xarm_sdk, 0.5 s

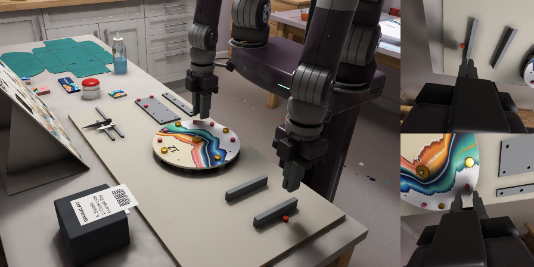R 321 -80 73, 1 2 -100, -1 -100 -2, 27. L 365 317 94, 1 0 -100, 0 -100 0, 3. Base. Camera 862 685 562, -50 -70 -51, -83 56 3
right.set_servo_cartesian([320.7, -79.6, 72.6, -179.0, -0.6, -0.4])
right.set_gripper_position(247)
left.set_servo_cartesian([364.9, 317.4, 94.2, -179.9, -0.6, 0.1])
left.set_gripper_position(23)
base.move(0.0, 0.0, 0.0)

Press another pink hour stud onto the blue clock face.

right.set_servo_cartesian([334.4, -201.3, 69.8, -179.9, -0.4, -0.3])
left.set_servo_cartesian([364.9, 317.1, 94.2, -179.8, -0.6, 0.1])
left.set_gripper_position(57)
base.move(0.0, -0.1, 0.0)
